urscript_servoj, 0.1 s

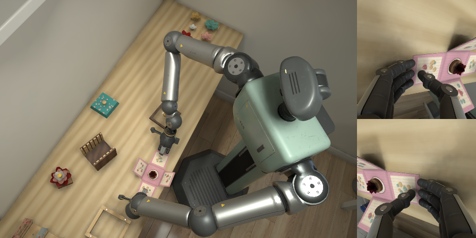R joints 47 61 -101 117 -24 -36 -108, 363 -191 19, 26 27 -93, -64 -67 -37, 4, tips 0 -11 144, 23 11 146, 0 10 146, -23 10 146. L joints 77 -2 -133 49 -39 35 -157, 539 -7 21, -25 -27 -93, -64 -68 36, 5, tips 0 11 145, 23 -12 147, 0 -11 147, -23 -12 147. Torso joints 910. Base. Camera 628 201 1494, -25 -33 -91, -92 37 12
servoj([0.8236, 1.0559, -1.7619, 2.0474, -0.4203, -0.6197, -1.8873]) # right
rq_move(247) # right
set_thumb([0.000, -0.011, 0.144]) # right
set_index([0.023, 0.011, 0.146]) # right
set_middle([0.000, 0.010, 0.146]) # right
set_ring([-0.023, 0.010, 0.146]) # right
servoj([1.3452, -0.0273, -2.3277, 0.8585, -0.6816, 0.6169, -2.7482]) # left
rq_move(245) # left
set_thumb([0.000, 0.011, 0.145]) # left
set_index([0.023, -0.012, 0.147]) # left
set_middle([0.000, -0.011, 0.147]) # left
set_ring([-0.023, -0.012, 0.147]) # left
set_torso([0.910])
set_base([0.000, 0.000, 0.0000])

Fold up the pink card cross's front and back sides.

servoj([0.8238, 1.0425, -1.7589, 2.0396, -0.4219, -0.6176, -1.8811]) # right
rq_move(238) # right
set_thumb([0.000, -0.011, 0.145]) # right
set_index([0.023, 0.014, 0.148]) # right
set_middle([0.000, 0.015, 0.149]) # right
set_ring([-0.023, 0.013, 0.148]) # right
servoj([1.3455, -0.0257, -2.3218, 0.8734, -0.6826, 0.6138, -2.7434]) # left
rq_move(243) # left
set_index([0.023, -0.013, 0.148]) # left
set_middle([0.000, -0.012, 0.148]) # left
set_ring([-0.023, -0.013, 0.148]) # left
set_torso([0.909])
set_base([0.000, 0.000, 0.0003])
